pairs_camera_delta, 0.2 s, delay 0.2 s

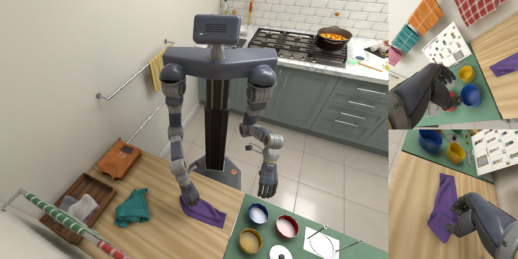R -12 359 1061, -6 53 85, 57 72 -40, 34, tips 15 22 124, 21 71 126, 4 71 125, -12 71 122, -28 74 109. L 313 281 926, 1 78 62, 25 -60 76, 47, tips 15 -16 125, 21 -78 125, 4 -78 125, -13 -78 122, -28 -80 109. Base. Camera 1899, -6 -66 -75

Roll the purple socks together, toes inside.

R: position x=-33 y=-20 z=+19 rotation rx=+0.0 ry=+1.0 rz=+1.7 thumb thumb_x=+0 thumb_y=+0 thumb_z=+0 index index_x=+0 index_y=+0 index_z=+0 middle middle_x=+0 middle_y=+0 middle_z=+0 ring ring_x=+0 ring_y=+0 ring_z=+0 little little_x=+0 little_y=+0 little_z=+0 | L: position x=+0 y=+0 z=+0 grip=-1 thumb thumb_x=+0 thumb_y=+1 thumb_z=+0 index index_x=+0 index_y=+0 index_z=+0 middle middle_x=+0 middle_y=+0 middle_z=+0 ring ring_x=+0 ring_y=+1 ring_z=-1 little little_x=-1 little_y=+1 little_z=+0 | base forward=+17 left=+20 turn_left=+1.8
